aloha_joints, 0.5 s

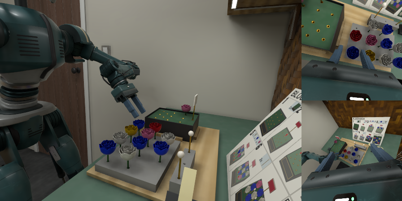R joints 67 63 -9 127 -85 89 30, 397 -232 492, 69 52 -50, 54 -83 -12, 110. L joints 61 38 -81 125 -153 89 80, 456 101 128, 64 -3 -77, -5 -100 0, 54. Torso joints 414. Base. Camera 689 -475 322, -30 93 -23, 95 32 4
[1.062, 0.662, -1.409, 2.189, -2.675, 1.550, 1.401, 0.49, 1.168, 1.096, -0.157, 2.209, -1.485, 1.545, 0.523, 1.00, 0.414, 0.000, 0.000, 0.000]

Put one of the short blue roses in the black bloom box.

[1.058, 0.649, -1.422, 2.203, -2.684, 1.542, 1.387, 0.49, 1.162, 1.098, -0.154, 2.211, -1.485, 1.542, 0.522, 1.00, 0.415, 0.000, 0.000, 0.000]
